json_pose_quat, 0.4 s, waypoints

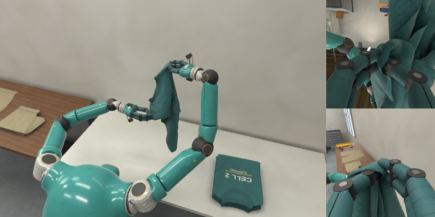R 531 -189 744, 47 87 -14, 88 -47 2, 0, tips 0 -6 145, 12 4 147, -12 4 147. L 482 -93 446, -5 -100 -4, 100 -5 0, 0, tips 0 8 147, 12 -6 148, -12 -6 148. Base. Camera -549 -499 1319, 76 24 -60, 32 -95 2
{"right": {"position": [0.531, -0.189, 0.744], "rotation": [0.330, -0.643, -0.392, -0.569], "gripper": 0.000, "thumb": [0.000, -0.006, 0.145], "index": [0.012, 0.004, 0.147], "middle": [-0.012, 0.004, 0.147]}, "left": {"position": [0.482, -0.093, 0.446], "rotation": [0.480, 0.523, 0.496, -0.501], "gripper": 0.000, "thumb": [0.000, 0.008, 0.147], "index": [0.012, -0.006, 0.148], "middle": [-0.012, -0.006, 0.148]}, "base": [0.000, 0.000, 0.000]}

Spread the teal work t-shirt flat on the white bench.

{"right": {"position": [0.531, -0.190, 0.743], "thumb": [0.000, 0.023, 0.126], "index": [0.012, -0.018, 0.134], "middle": [-0.012, -0.019, 0.134]}, "left": {"position": [0.482, -0.090, 0.447], "thumb": [0.000, -0.014, 0.137], "index": [0.012, 0.007, 0.141], "middle": [-0.012, 0.010, 0.141]}}
